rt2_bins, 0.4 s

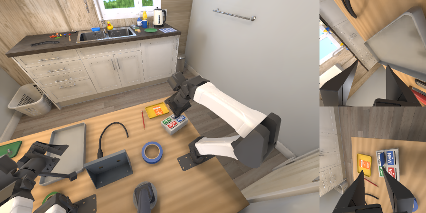R 304 -316 938, 45 -5 -89, -86 -28 -42, 50. L 280 301 868, 86 -7 -50, -29 74 -61, 75. Camera -86 -30 1406, 64 -26 -73, -38 -93 0

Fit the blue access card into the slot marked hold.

1 128 128 128 128 128 128 86 128 128 128 128 128 128 0
